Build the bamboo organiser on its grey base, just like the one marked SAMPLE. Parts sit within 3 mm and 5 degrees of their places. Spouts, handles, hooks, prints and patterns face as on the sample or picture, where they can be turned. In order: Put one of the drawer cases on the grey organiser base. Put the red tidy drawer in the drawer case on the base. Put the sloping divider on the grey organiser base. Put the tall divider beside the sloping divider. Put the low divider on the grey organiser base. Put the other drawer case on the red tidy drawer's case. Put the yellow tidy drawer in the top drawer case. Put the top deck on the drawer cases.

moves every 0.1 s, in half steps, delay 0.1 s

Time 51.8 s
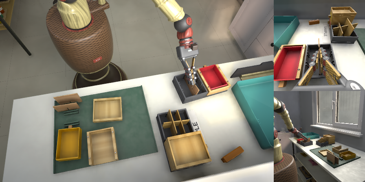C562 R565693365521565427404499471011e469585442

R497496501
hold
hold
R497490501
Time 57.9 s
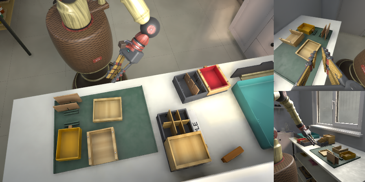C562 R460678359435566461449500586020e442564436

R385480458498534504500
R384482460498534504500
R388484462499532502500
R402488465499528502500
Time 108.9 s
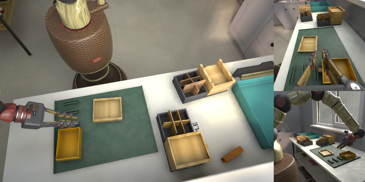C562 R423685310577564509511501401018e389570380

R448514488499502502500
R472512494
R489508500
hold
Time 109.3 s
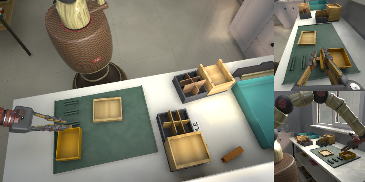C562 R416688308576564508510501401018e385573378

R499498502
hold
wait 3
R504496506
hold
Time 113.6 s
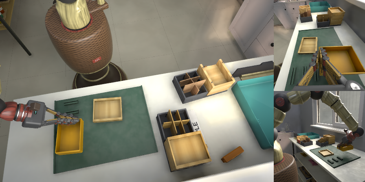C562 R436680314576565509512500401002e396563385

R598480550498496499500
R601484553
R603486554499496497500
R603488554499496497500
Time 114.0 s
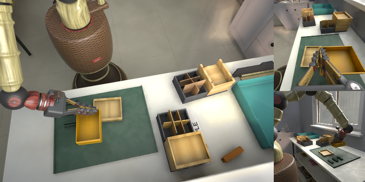C562 R456677325575565511514500401002e407557391

R604488552498496499500
R605488555
R606488553498496499500
R604488552
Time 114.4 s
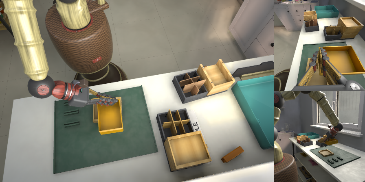C562 R478676335575565512516499401002e417552397

R604488552498496499500
R604486552
R603488554499498497500
R604488552499496497500
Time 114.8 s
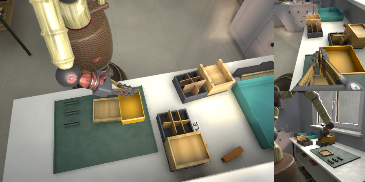C562 R496674344575565513518498402002e427550403

R604488552
R604486552498496499500
R604488552
R604488552498498499500
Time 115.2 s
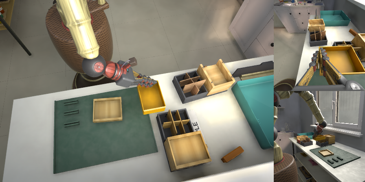C562 R520673356575565514521497402002e436549409

R602486551499496497500
R602486551
R603486550
R603488550498498499500
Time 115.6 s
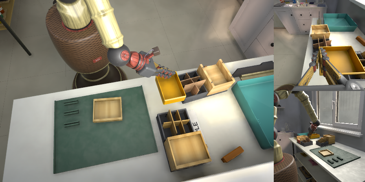C562 R538671365574565515523497403002e446549414

R603486550498496499500
R602486551499496497500
R602486551499496497500
R601486549
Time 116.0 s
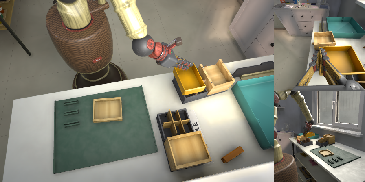C562 R559670375574565517525496403002e456551418

R603484550499498497500
R601488549499498497500
R599492548498496499500
R590502544
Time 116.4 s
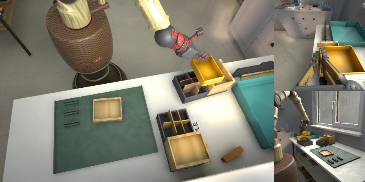C562 R580668386574565518527495404002e466554421

R574516535499498497500
R549526524
R522526510
R504516502
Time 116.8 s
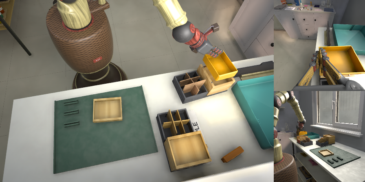C562 R594672392574565519528495404002e474559422

hold
hold
hold
hold
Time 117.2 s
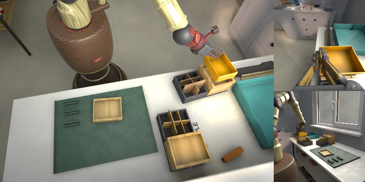C562 R594674392574564518528495404002e474560422

hold
hold
R496496500
R494496499
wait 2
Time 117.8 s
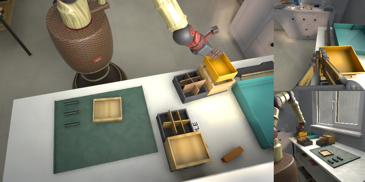C562 R594674392574564518528495404002e474560422

hold
R498496499
R496500498496500500500
R496502498
R496506500
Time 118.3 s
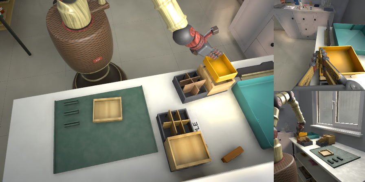C562 R594675392574565517528493404002e474560422

R498506499
R498508499
R497506501
R495508502
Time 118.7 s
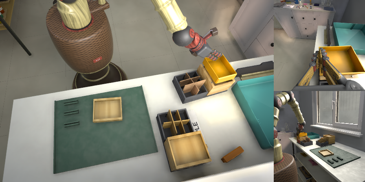C562 R594678392574565517528493404002e475561421

R497508501498500499500
R497506501
R497508501
R496508500
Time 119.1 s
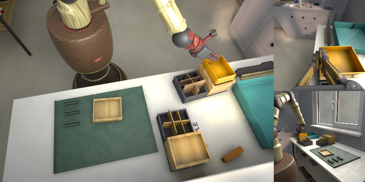C562 R594679392574565517528492404002e475563421

R497508501
R498506499502500501500
R497508501
R496508498503500499500
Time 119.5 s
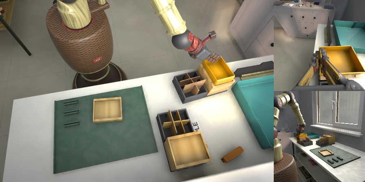C562 R594682392574565518529494404002e476564420

R496508498503500499500
R498506499
R498506499502500501500
R497506501502500501500
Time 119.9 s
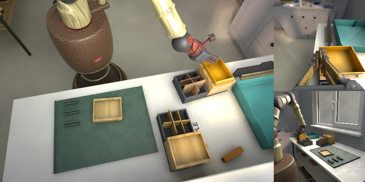C562 R594685391574565519529495404002e477566419

R498506499504500502500
R496508498
R496508498
R496508498503500499500
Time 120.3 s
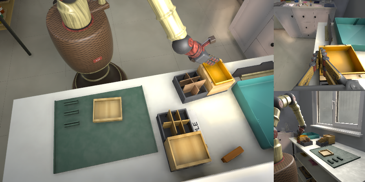C562 R594687391573565520529497404002e478568418

R497506501
R497506501
R497504501
hold
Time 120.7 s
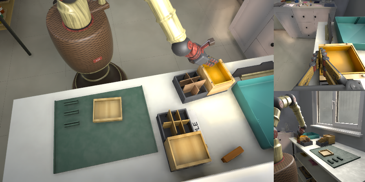C562 R594689391573565521529498404002e479569417

hold
R497498501499500502510
hold
R497496501
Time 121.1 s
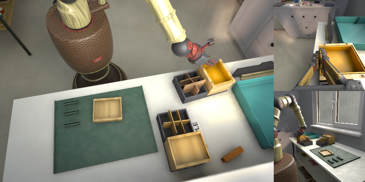C562 R594688391573565521529498404002e479569417

hold
hold
hold
hold
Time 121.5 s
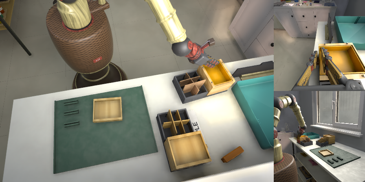C562 R594689391573565521529498404016e479569417

hold
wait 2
R496486500500500500504
R494474499
R490450498
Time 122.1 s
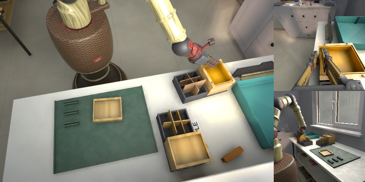C562 R594687391573565521529498404016e478568418

R482434496
R463426490499508502500
R440438482498516504500
R417460475500526504500
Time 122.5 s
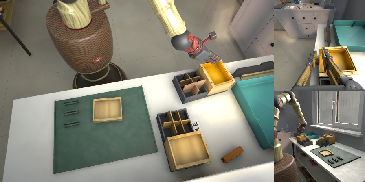C562 R587674388573566516523498403020e470557421

R403480468499532506500
R393496464501536507500
R390504463500536509500
R388512462500538509500
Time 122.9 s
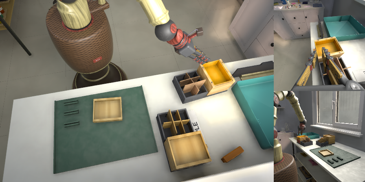C562 R570672383573569501503499400020e457549426

R386514461500540509500
R385514463502540510500
R384512460502540510500
R386512461503540508500
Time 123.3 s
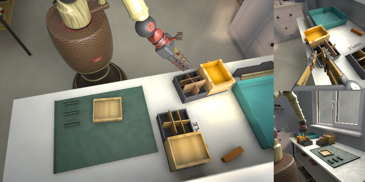C562 R548675375567573483477499403020e445546432

R384514460503540508500
R383514462505540509500
R386512461505540509500
R386512461505540509500
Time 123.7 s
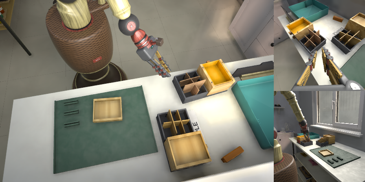C562 R525678367557576469452500412020e435545437

R386514461506540507500
R383512462506540507500
R383512462504540506500
R383512462504540506500
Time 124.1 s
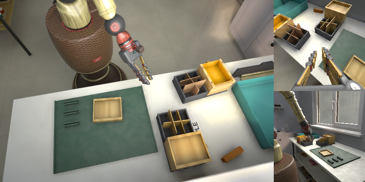C562 R500681358542580457428500431020e427546441

R384512460505540504500
R384512460505542504500
R384512460503542503500
R383512462501540503500
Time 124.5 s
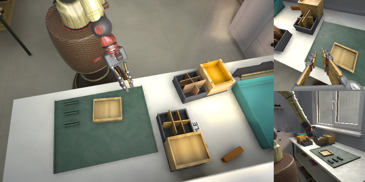C562 R477684350527582450412501453020e421548444

R383510462499540502500
R383510462501540503500
R390510463501540503500
R405514467502534501500
